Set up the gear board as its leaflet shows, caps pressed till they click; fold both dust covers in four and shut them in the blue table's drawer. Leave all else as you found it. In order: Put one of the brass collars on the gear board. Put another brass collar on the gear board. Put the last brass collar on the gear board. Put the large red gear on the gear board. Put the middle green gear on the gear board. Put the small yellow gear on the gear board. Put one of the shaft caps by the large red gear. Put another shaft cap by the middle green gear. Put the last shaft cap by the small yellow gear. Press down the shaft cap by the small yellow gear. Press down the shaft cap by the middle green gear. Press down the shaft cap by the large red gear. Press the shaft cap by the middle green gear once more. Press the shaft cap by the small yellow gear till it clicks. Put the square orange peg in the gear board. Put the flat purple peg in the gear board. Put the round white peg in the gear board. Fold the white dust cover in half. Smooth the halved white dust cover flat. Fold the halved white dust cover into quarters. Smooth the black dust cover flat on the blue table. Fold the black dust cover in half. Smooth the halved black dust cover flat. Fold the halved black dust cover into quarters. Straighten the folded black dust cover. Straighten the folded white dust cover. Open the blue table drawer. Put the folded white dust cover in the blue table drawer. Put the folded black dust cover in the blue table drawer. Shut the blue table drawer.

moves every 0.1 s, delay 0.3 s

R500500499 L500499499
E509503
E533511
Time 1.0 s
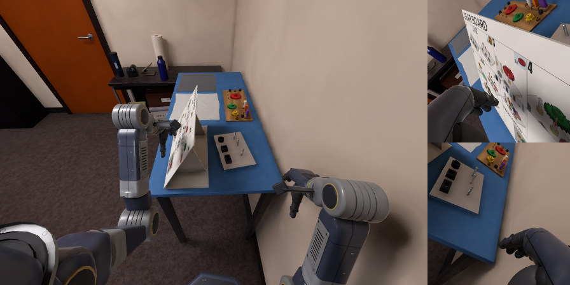C545 R558618309500600500514500599096t515488623i521606624m504606625r487607622l472604602e553634250 L455615362500600500486500401096t515512623i521394624m504394625r487393622l472396602e447624290 E508545

R500499499 E566522
E599533
E623541
E634544
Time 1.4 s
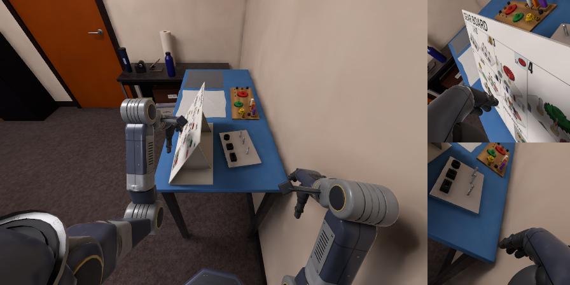C547 R567617303500600500526500597096t515488623i521606624m504606625r487607622l472604602e555634244 L471614367500600500474500403096t515512623i521394624m504394625r487393622l472396602e455623296 E515547

E630543
E612537
E581527
hold
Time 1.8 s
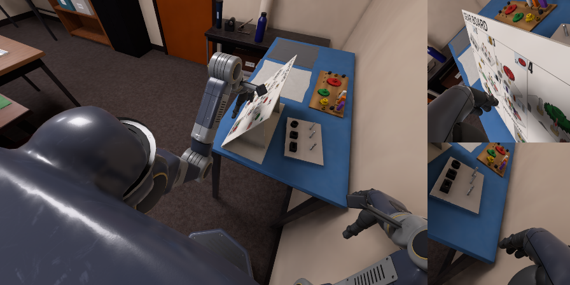C558 R595613259500600500573500569096t515488623i521606624m504606625r487607622l472604602e555630216 L547610364500600500427500431096t515512623i521394624m504394625r487393622l472396602e496619312 E547558

hold
hold
hold
hold
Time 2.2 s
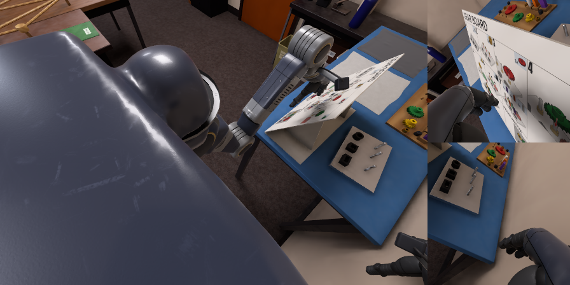C563 R599611234500600500589500546096t515488623i521606624m504606625r487607622l472604602e549628203 L581608348500600500411500454096t515512623i521394624m504394625r487393622l472396602e519617312 E563563

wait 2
E500495
E500474
E500443
E500413
E500399
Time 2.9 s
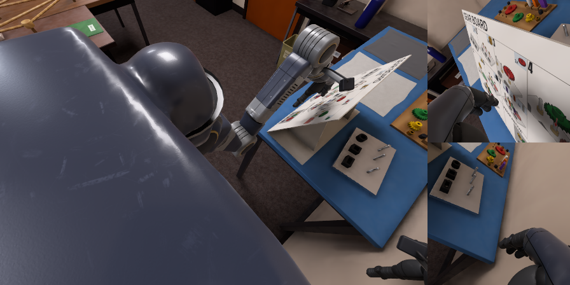C562 R599612233500600500589500546096t515488623i521606624m504606625r487607622l472604602e548629202 L582609347500600500411500454096t515512623i521394624m504394625r487393622l472396602e519618311 E563562

E500406
E500432
hold
hold
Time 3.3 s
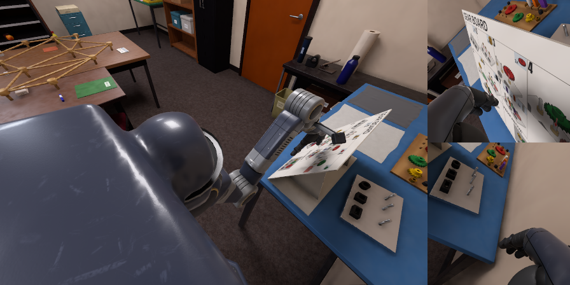C542 R599619228500600500589500546096t515488623i521606624m504606625r487607622l472604602e548636198 L582616342500600500411500454096t515512623i521394624m504394625r487393622l472396602e519625307 E563542

hold
hold
hold
hold
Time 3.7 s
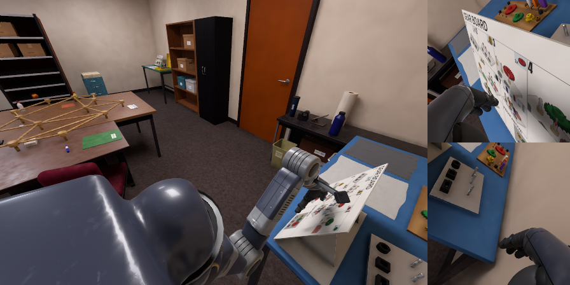C532 R599623226500600500589500546096t515488623i521606624m504606625r487607622l472604602e548640196 L582620341500600500411500454096t515512623i521394624m504394625r487393622l472396602e519629305 E563532

hold
E491502
E469507
E437514
E404522
E377528
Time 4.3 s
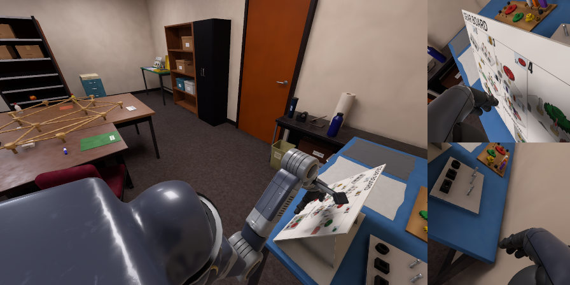C532 R599623231500600500587500549096t515488623i521606624m504606625r487607622l472604602e550639198 L578620344500600500413500451096t515512623i521394624m504394625r487393622l472396602e516629306 E561532

E361532
E358532
E368530
E390525
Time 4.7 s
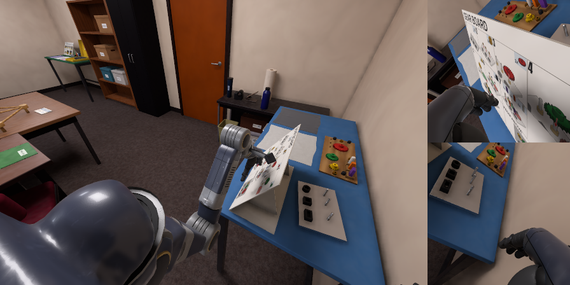C538 R586620277500600500555500584096t515488623i521606624m504606625r487607622l472604602e557637225 L515617367500600500445500416096t515512623i521394624m504394625r487393622l472396602e478626305 E533538

E422518
hold
hold
hold
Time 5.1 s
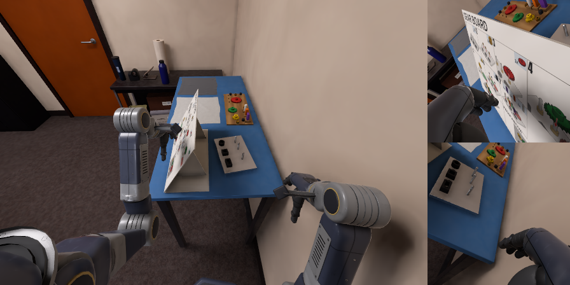C545 R551617314500600500506500600096t515488623i521606624m504606625r487607622l472604602e551634254 L444614358500600500494500400096t515512623i521394624m504394625r487393622l472396602e442624285 E504545

hold
hold
hold
hold
B500501500
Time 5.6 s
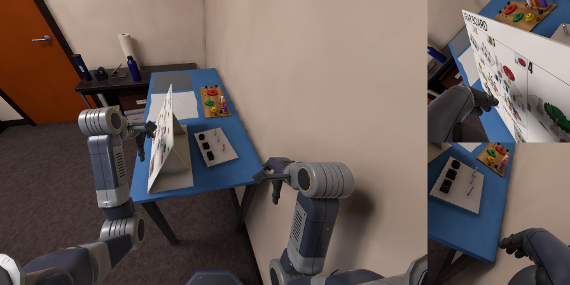C546 R545617317500600500500500600096t515488623i521606624m504606625r487607622l472604602e549634258 L436614354500600500500500400096t515512623i521394624m504394625r487393622l472396602e439623282 E500546

B499506497
B497513494
B496520491
B495528488
B494535484
B493542481
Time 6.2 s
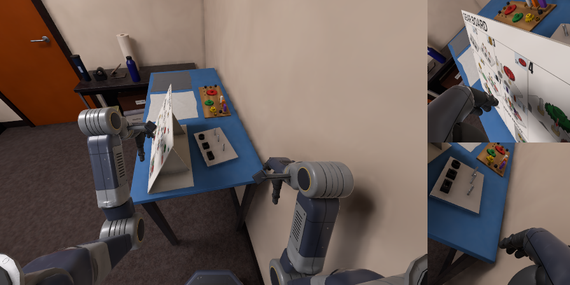C546 R545617317500600500500500600096t515488623i521606624m504606625r487607622l472604602e547634257 L436614354500600500500500400096t515512623i521394624m504394625r487393622l472396602e436623281 E500546

B492547478
L499500499 B491553476
B490557474
B490561472
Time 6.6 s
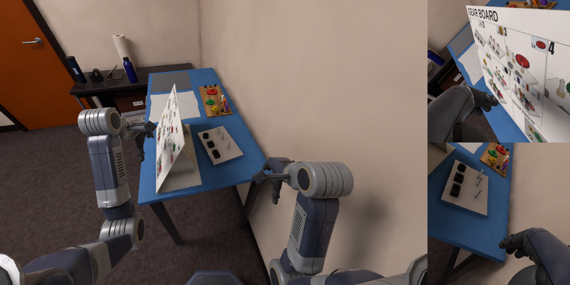C546 R545617317500600500500500600096t515488623i521606624m504606625r487607622l472604602e546634257 L436614354500600500500500400096t515512623i521394624m504394625r487393622l472396602e436623282 E500546

B489564471
B489567470
B489568469
B489569469
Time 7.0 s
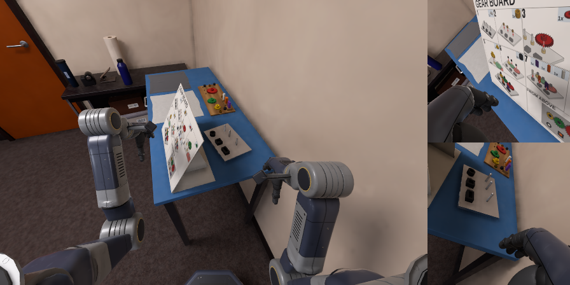C546 R545617317500600500500500600096t515488623i521606624m504606625r487607622l472604602e546634257 L436614354500600500500500400096t515512623i521394624m504394625r487393622l472396602e435623282 E500546

B489569469
B489568469
B489565470
B489562472
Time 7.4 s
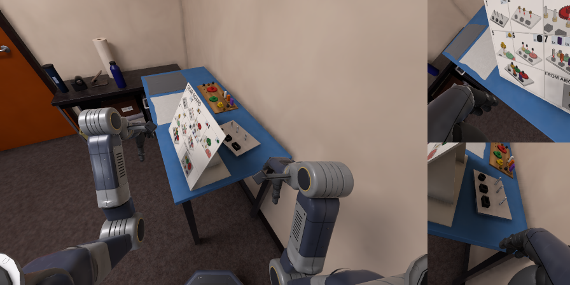C546 R545617317500600500500500600096t515488623i521606624m504606625r487607622l472604602e546634257 L436614354500600500500500400096t515512623i521394624m504394625r487393622l472396602e436623282 E500546

B490559473
B491555475
B491550478
B492544480
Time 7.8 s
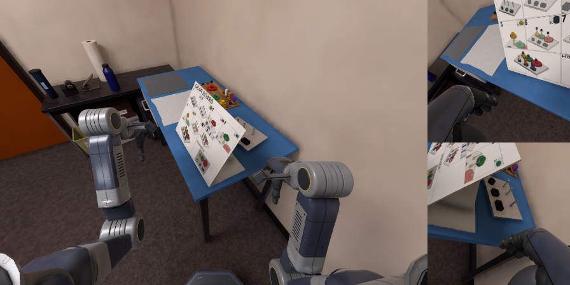C546 R545617317500600500500500600096t515488623i521606624m504606625r487607622l472604602e547634257 L436614354500600500500500400096t515512623i521394624m504394625r487393622l472396602e437623282 E500546

B493538482
B495531486
B496524489
B497517492
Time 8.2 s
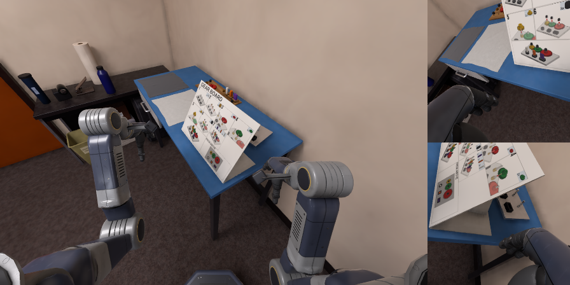C546 R546617317500600500500500600096t515488623i521606624m504606625r487607622l472604602e548634258 L436614354500600500500500400096t515512623i521394624m504394625r487393622l472396602e438623282 E500546

B498509496
B499504498
B500506496
B501513490
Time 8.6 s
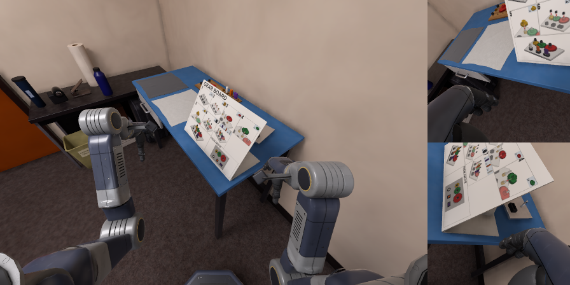C546 R546617317500600500500500600096t515488623i521606624m504606625r487607622l472604602e550634258 L436614354500600500500500400096t515512623i521394624m504394625r487393622l472396602e440623282 E500546

B503521484
B503529479
B504536474
B505542469
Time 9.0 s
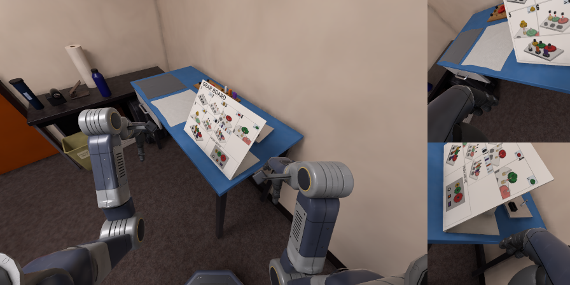C546 R545617317500600500500500600096t515488623i521606624m504606625r487607622l472604602e546634258 L435614354500600500500500400096t515512623i521394624m504394625r487393622l472396602e436623282 E500546

B505547464
B506552460
B507557457
B508561455
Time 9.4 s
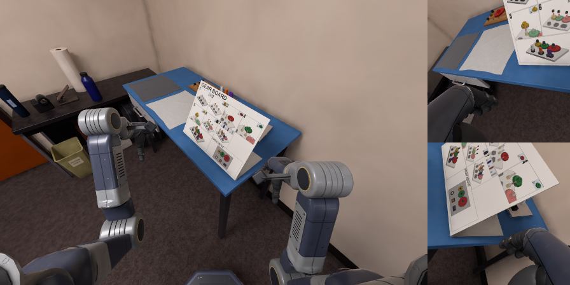C546 R545617317500600500500500600096t515488623i521606624m504606625r487607622l472604602e547634258 L436614354500600500500500400096t515512623i521394624m504394625r487393622l472396602e437623283 E500546

B508563452
B508565450
B509567450
B509568450
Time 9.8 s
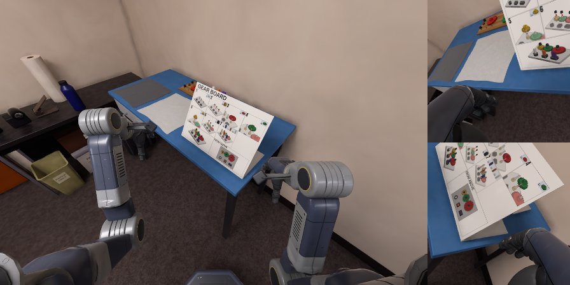C546 R545617317500600500500500600096t515488623i521606624m504606625r487607622l472604602e546634258 L436614354500600500500500400096t515512623i521394624m504394625r487393622l472396602e436623283 E500546

B509567449
B508566450
B508564452
B508561454
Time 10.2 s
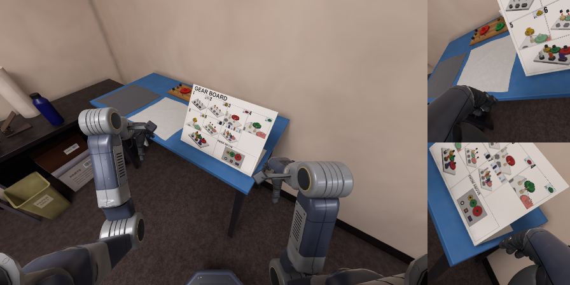C546 R545617317500600500500500600096t515488623i521606624m504606625r487607622l472604602e546634258 L436614354500600500500500400096t515512623i521394624m504394625r487393622l472396602e436623283 E500546

B507558457
B506553460
B506548464
B505542468
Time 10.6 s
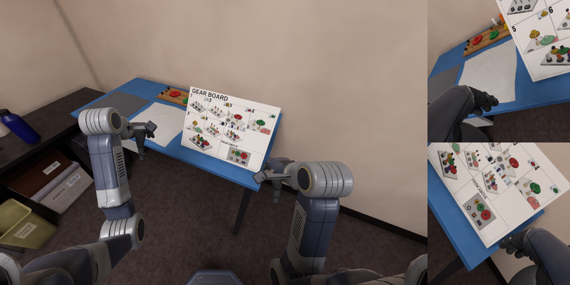C546 R545617317500600500500500600096t515488623i521606624m504606625r487607622l472604602e547634258 L436614354500600500500500400096t515512623i521394624m504394625r487393622l472396602e437623283 E500546

B504536472
B503530478
B502523483
B501515489
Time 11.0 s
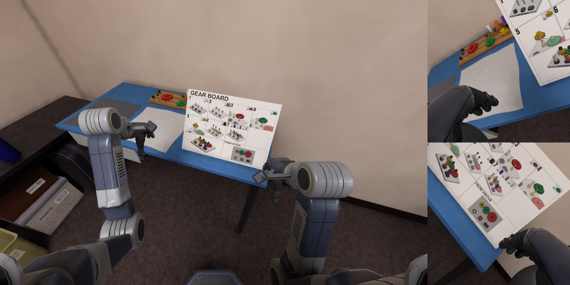C546 R546617317500600500500500600096t515488623i521606624m504606625r487607622l472604602e549634258 L436614354500600500500500400096t515512623i521394624m504394625r487393622l472396602e438623282 E500546

B501507494
B501504497
B504509496
B509519493
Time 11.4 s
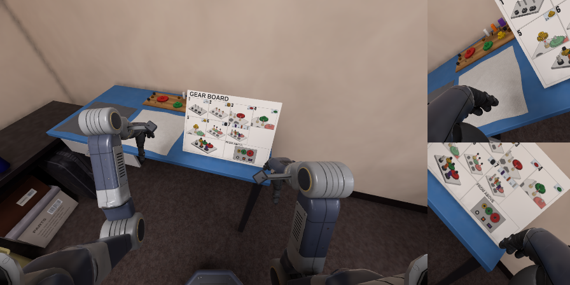C546 R546617317500600500500500600096t515488623i521606624m504606625r487607622l472604602e550634258 L437614354500600500500500400096t515512623i521394624m504394625r487393622l472396602e440623282 E500546

B514528489
B517537485
B521544481
B524550479
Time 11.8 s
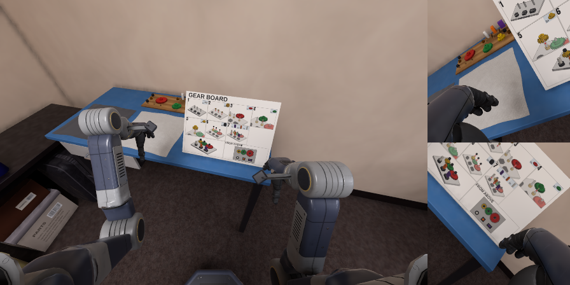C546 R545617318499600500500500600096t515488623i521606624m504606625r487607622l472604602e545634260 L435614354499600500500500400096t515512623i521394624m504394625r487393622l472396602e435623284 E500546

B526554477
B528557476
B529559475
B529560475
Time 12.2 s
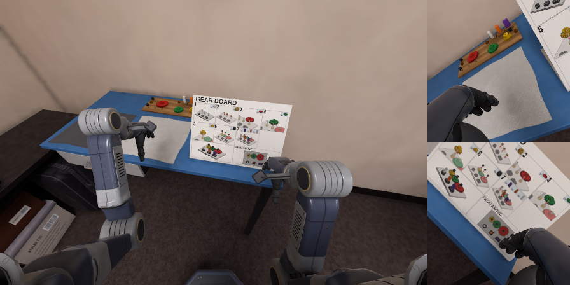C546 R545617317500600500500500600096t515488623i521606624m504606625r487607622l472604602e546634259 L436614354500600500500500400096t515512623i521394624m504394625r487393622l472396602e436623284 E500546

B528559475
B527557476
B525553478
B523547480
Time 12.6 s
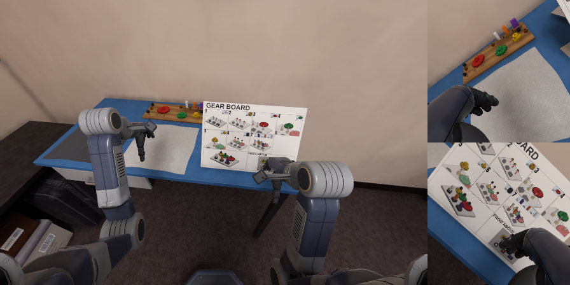C546 R545617317500600500500500600096t515488623i521606624m504606625r487607622l472604602e547634259 L436614354500600500500500400096t515512623i521394624m504394625r487393622l472396602e436623284 E500546

B519540483
B515533486
B511524490
B508515493
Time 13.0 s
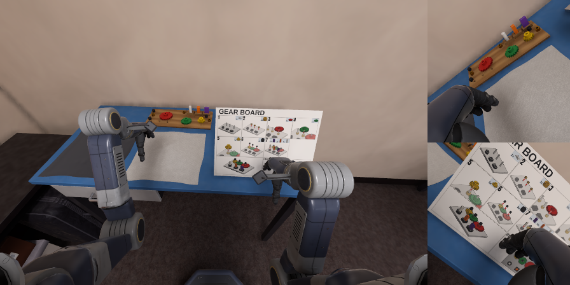C546 R546617317500600500500500600096t515488623i521606624m504606625r487607622l472604602e548634258 L436614354500600500500500400096t515512623i521394624m504394625r487393622l472396602e438623283 E500546

hold
hold
hold
hold
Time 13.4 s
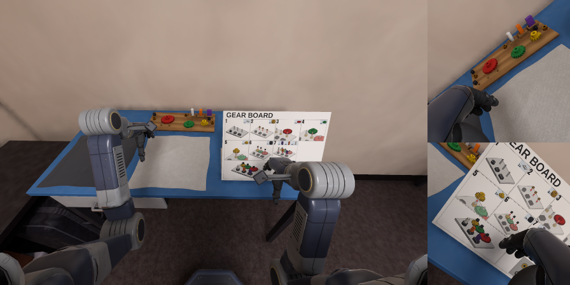C546 R546617317500600500500500600096t515488623i521606624m504606625r487607622l472604602e550634258 L437614354500600500500500400096t515512623i521394624m504394625r487393622l472396602e440623281 E500546

hold
hold
hold
hold
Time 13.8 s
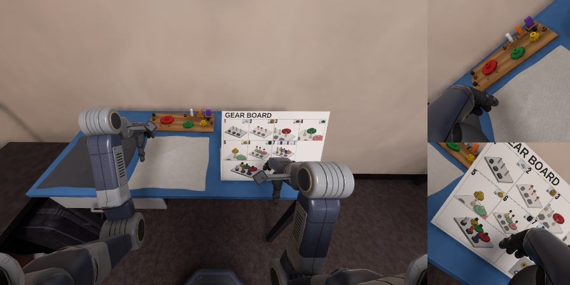C546 R545617317500600500500500600096t515488623i521606624m504606625r487607622l472604602e549634258 L436614354500600500500500400096t515512623i521394624m504394625r487393622l472396602e438623282 E500546

hold
hold
Li501500500r500508501l500501501
Li502500500m501500500r500538496l502520507
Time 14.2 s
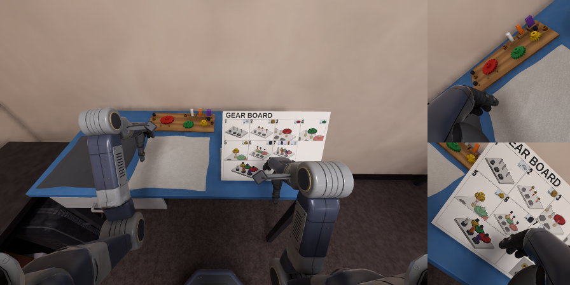C546 R545617317500600500500500600096t515488623i521606624m504606625r487607622l472604602e549634258 L436614354500600500500500400096t515512623i521394624m504394625r487393622l472396602e439623282 E500546

Lm502500500r502562471l505552498
Li502500500r503551451l507561471
Lr503523453l505538452
Ll502511465
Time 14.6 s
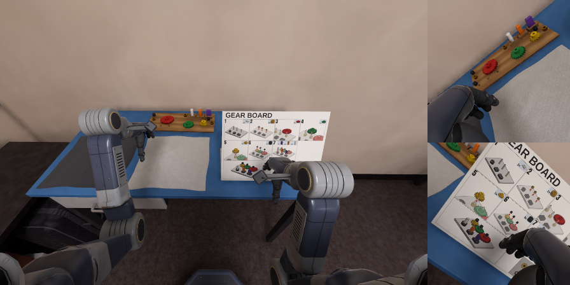C546 R545617317500600500500500600096t515488623i521606624m504606625r487607622l472604602e549634258 L436614354500600500500500400096t515512623i523395624m505394625r487422620l473410608e439623282 E500546

Ll500499484
Lr500500498l501501497
L497500497500499500500t500492501i500511501m500508500r500500499l500500497
L491500493500498500500t500488501i500515501m500512500
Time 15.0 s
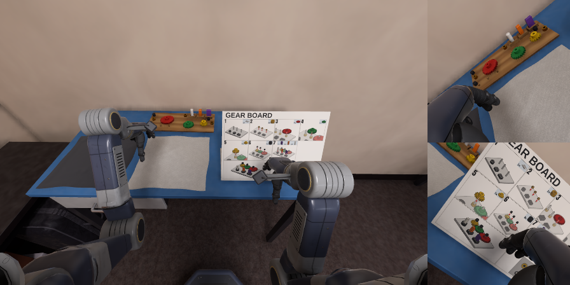C546 R545617317500600500500500600096t515488623i521606624m504606625r487607622l472604602e549634258 L436614354500600500500500400096t515512623i524395624m506394625r490460568l479462563e439623282 E500546

L482501486500496500500t500487501i500513500m500512500l500499499
L471503478500493500500t500488500i500511500m500512500
L463504472500491500500t500487500i500512500m500512500
L460504470500490500500t500488500i500512500m500512500
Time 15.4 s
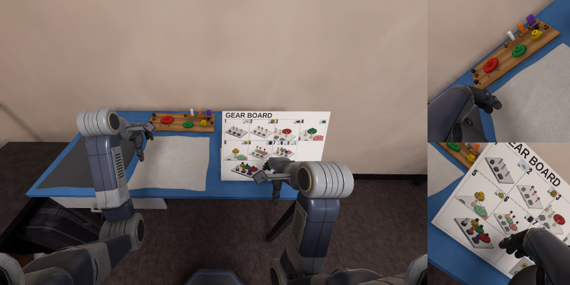C546 R545617317500600500500500600096t515488623i521606624m504606625r487607622l472604602e549634258 L433615352500600500502500400082t515502624i524408626m506404625r490460566l479461560e438624280 E500546

L459504470500490500500t500488500i500511500m500512500
L459504470500490500500t500490500i500505500m501511500
L460504470500490500500t500498500i500504500m501505500
L462504471500490501500t500498500m500503500
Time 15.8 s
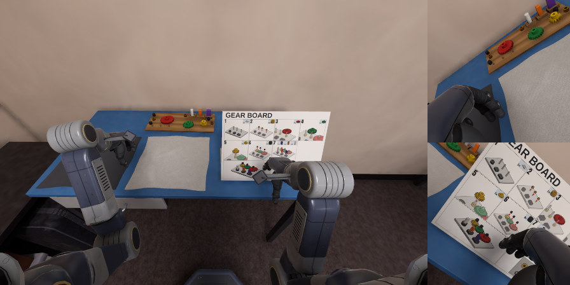C546 R545617317500600500500500600096t515488623i521606624m504606625r487607622l472604602e549634258 L417616340500600500516500401051t515487624i524422625m506419625r490460566l479461560e435628273 E500546

L468503475500492501500i500502500
L478502483499495500500t501490498i499505499m500506498r500500498l500500498
L488501491499497500500t500497500i500501500m500502500r500500499l500500499
L496500496i500499500m500499500r499500500l500500501
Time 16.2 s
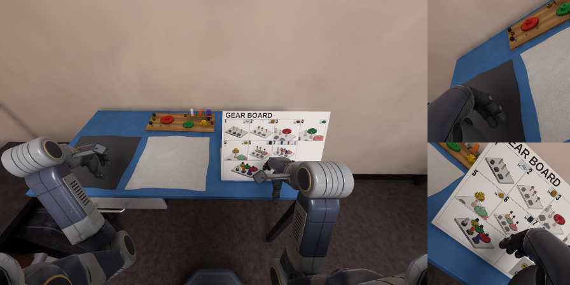C546 R545617317500600500500500600096t515488623i521606624m504606625r487607622l472604602e549634258 L400618328500600501531501405039t515481625i524428625m506427625r490460566l479461560e433629268 E500546

Lt499503501r500500501l500500501
hold
Lt500501500i500499500
hold
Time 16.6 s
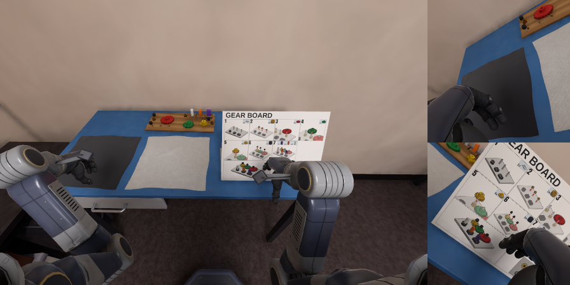C546 R545617317500600500500500600096t515488623i521606624m504606625r487607622l472604602e549634258 L395619324500600500534500406033t515477624i524429625m506429625r490460566l478461559e432629267 E500546

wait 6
L501499498
hold
hold
L500499499
hold
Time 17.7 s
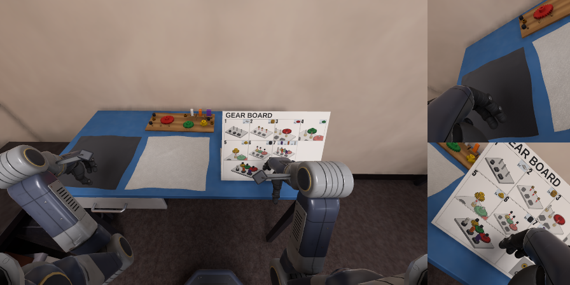C546 R545617317500600500500500600096t515488623i521606624m504606625r487607622l472604602e549634258 L395619324500600500534500406036t515479624i524428625m506428625r490460566l478461560e432629267 E500546

hold
B502502494
B504506484
B508510473
B511513462
B514516452
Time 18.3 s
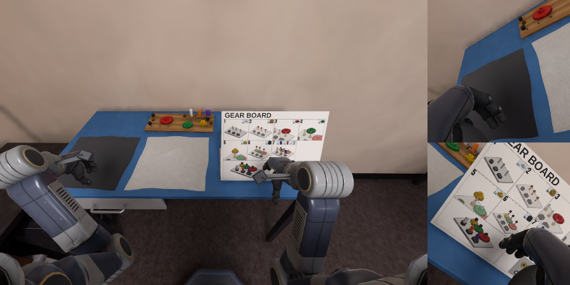C546 R545617318500600500500500600096t515488623i521606624m504606625r487607622l472604602e549634259 L395619325500600500534500406036t515479624i524428625m506428625r490460566l478461560e432629268 E500546

B516519444
B519521436
B521523430
B522525426
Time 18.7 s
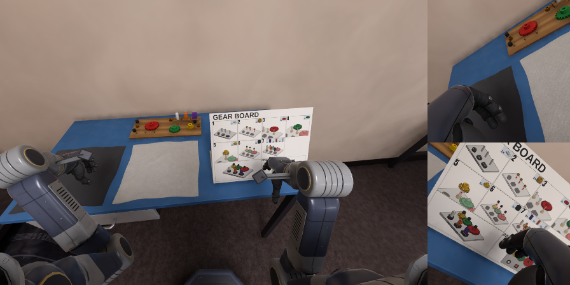C546 R545617318500600500500500600096t515488623i521606624m504606625r487607622l472604602e549634258 L395619325500600500534500406036t515479624i524428625m506428625r490460566l478461560e432629268 E500546

B522525424
B523525423
B523525423
B522525425
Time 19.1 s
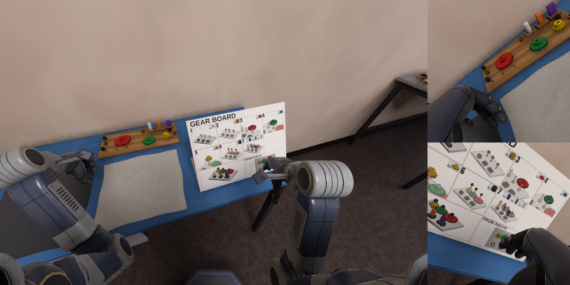C546 R545617317500600500500500600096t515488623i521606624m504606625r487607622l472604602e550634258 L395619325500600500534500406036t515479624i524428625m506428625r490460566l478461560e432629268 E500546

B521523430
B519521436
B516519443
B514517451
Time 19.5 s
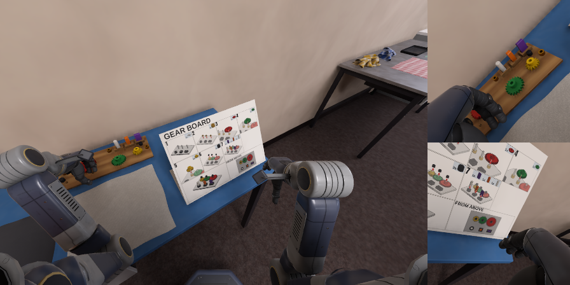C546 R545617317500600500500500600096t515488623i521606624m504606625r487607622l472604602e550634258 L395619324500600500534500406036t515479624i524428625m506428625r490460566l478461560e432629267 E500546

B511513461
B508510472
B505506483
hold
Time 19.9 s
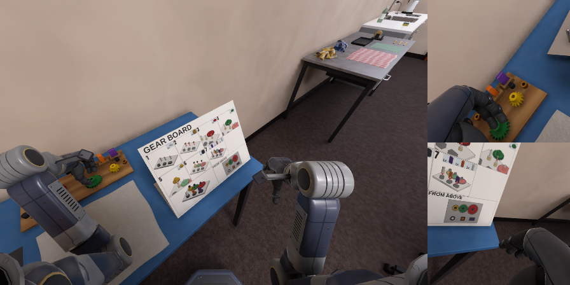C546 R546617317500600500500500600096t515488623i521606624m504606625r487607622l472604602e550634258 L395619324500600500534500406036t515479624i524428625m506428625r490460566l478461560e433629267 E500546

hold
B500500500
B503505497
B509516490
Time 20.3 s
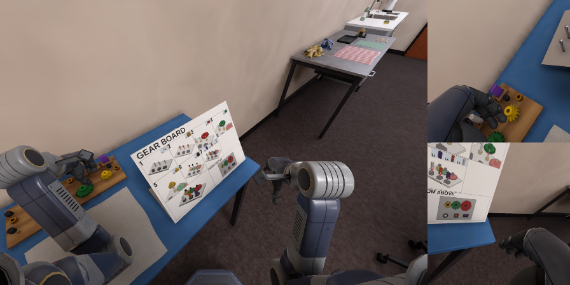C546 R545617317500600500500500600096t515488623i521606624m504606625r487607622l472604602e549634258 L395619324500600500534500406036t515479624i524428625m506428625r490460566l478461560e432629267 E500546

B516529483
B521537478
B521536479
B515527484
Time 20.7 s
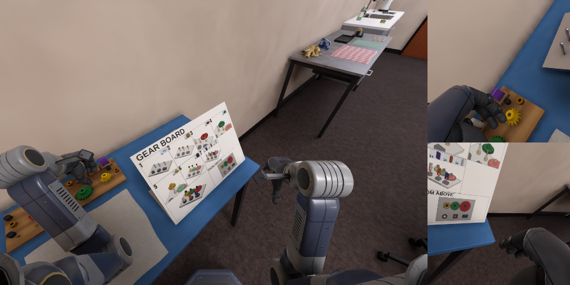C546 R545617318499600500500500600096t515488623i521606624m504606625r487607622l472604602e547634259 L394618325499600500534500406036t515479624i524428625m506428625r490460566l478461560e430630269 E500546

B507513492
hold
hold
hold
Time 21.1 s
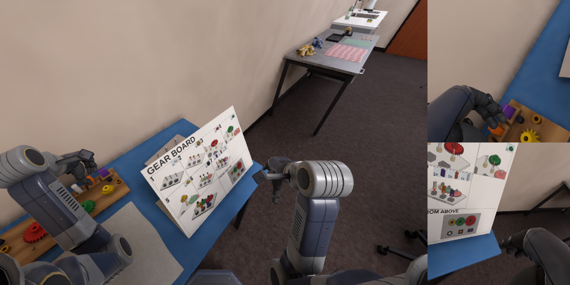C546 R547617317501600499500501600096t515488623i521606624m504606625r487607622l472604602e552634256 L397620324501600499534499406036t515479624i524428625m506428625r490460566l478461560e435629266 E500546

hold
hold
hold
hold
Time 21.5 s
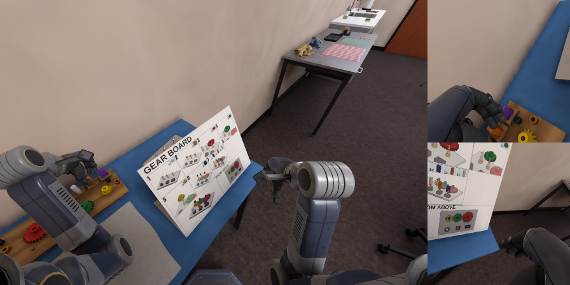C546 R545617317500600500500500600096t515488623i521606624m504606625r487607622l472604602e548634259 L395619325500600500534500406036t515479624i524428625m506428625r490460566l478461560e431629268 E500546

hold
hold
hold
L500499501
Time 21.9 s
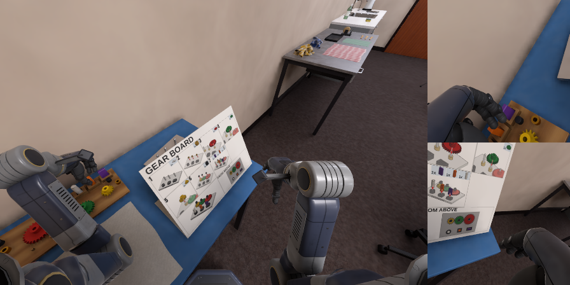C546 R545617317500600500500500600096t515488623i521606624m504606625r487607622l472604602e549634258 L395619324500600500534500406036t515479624i524428625m506428625r490460566l478461560e432629268 E500546

L500498503501501501500
L500495506502502502500e494499499
L501493510503503502500e489498498
L500492513504504502500e486497498
